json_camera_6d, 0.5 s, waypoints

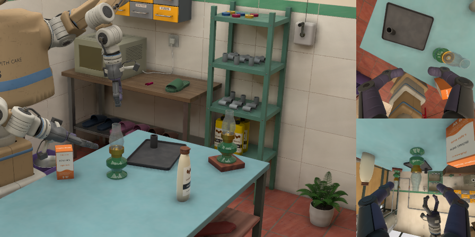R -291 68 1689, 61 25 75, -71 -25 66, 94, tips 0 -56 146, 0 55 147. L -199 -50 1885, 11 94 33, 3 33 -94, 47, tips 0 32 130, 0 -32 130. Base. Camera 1542, 3 -94 -34
{"right": {"position": [-0.291, 0.068, 1.689], "rotation": [-0.355, 0.934, -0.022, -0.705, -0.253, 0.662], "gripper": 0.094, "thumb": [0.000, -0.056, 0.146], "index": [0.000, 0.055, 0.147]}, "left": {"position": [-0.199, -0.050, 1.885], "rotation": [0.993, -0.116, -0.008, 0.031, 0.333, -0.942], "gripper": 0.047, "thumb": [0.000, 0.032, 0.130], "index": [0.000, -0.032, 0.130]}, "base": [0.000, 0.000, 0.000]}

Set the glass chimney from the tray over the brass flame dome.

{"right": {"position": [-0.303, 0.056, 1.677], "rotation": [-0.368, 0.930, -0.017, -0.707, -0.267, 0.654], "gripper": 0.095, "thumb": [0.000, -0.056, 0.146], "index": [0.000, 0.055, 0.147]}, "left": {"position": [-0.199, -0.050, 1.888], "rotation": [0.993, -0.118, 0.002, 0.042, 0.338, -0.940], "gripper": 0.047, "thumb": [0.000, 0.032, 0.130], "index": [0.000, -0.032, 0.131]}, "base": [0.000, 0.000, 0.000]}
